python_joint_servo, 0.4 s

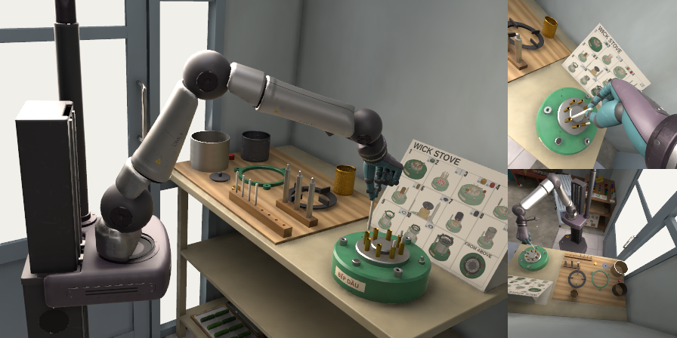R joints 15 29 8 77 32 48 -61, 651 -1 243, 5 3 -100, 81 59 6, 0, tips 15 39 124, 16 55 125, 7 45 62, -10 42 56, -22 42 51. Torso joints 615. Base. Camera 64 -1126 776, 22 90 -37, 97 -22 6
arm.servo_j([0.261, 0.503, 0.133, 1.349, 0.564, 0.846, -1.073])
arm.gripper.move(0.000)
arm.move_thumb(0.015, 0.039, 0.124)
arm.move_index(0.016, 0.055, 0.125)
arm.move_middle(0.007, 0.045, 0.062)
arm.move_ring(-0.010, 0.042, 0.056)
arm.move_little(-0.022, 0.042, 0.051)
torso.move(0.615)
base.move(0.000, 0.000, 0.000)

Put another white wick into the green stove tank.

arm.servo_j([0.290, 0.564, 0.108, 1.291, 0.566, 0.834, -1.060])
arm.move_thumb(0.017, 0.050, 0.120)
arm.move_index(0.018, 0.045, 0.121)
arm.move_ring(-0.010, 0.043, 0.056)
arm.move_little(-0.021, 0.042, 0.051)
